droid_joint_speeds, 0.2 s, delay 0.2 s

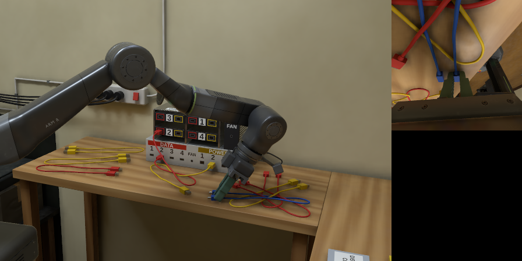R joints 57 70 34 11 105 -159, 370 -533 16, -11 50 -86, -98 -21 0, 11. Torso joints 360. Camera -706 -683 494, 94 19 -27, 20 -98 2

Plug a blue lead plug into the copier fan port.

[0.02, -0.40, 0.28, 0.50, -0.18, 1.10, 1.00, 0.000]
